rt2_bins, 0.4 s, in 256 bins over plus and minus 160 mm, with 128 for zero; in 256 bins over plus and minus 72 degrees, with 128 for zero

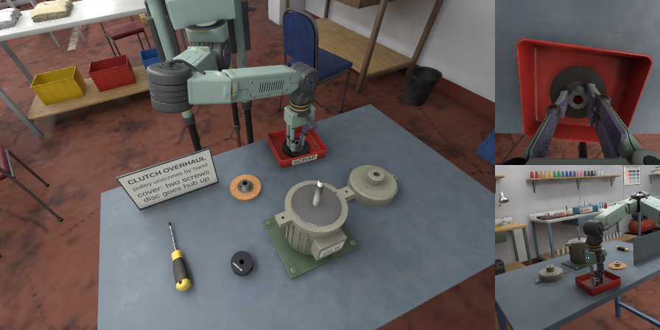R 507 201 31, 0 0 -100, 6 -100 0, 30. Base. Camera 1074 -124 628, -66 16 -74, 32 95 -8

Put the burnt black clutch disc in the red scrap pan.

0 128 128 127 128 128 128 166 128 128 128
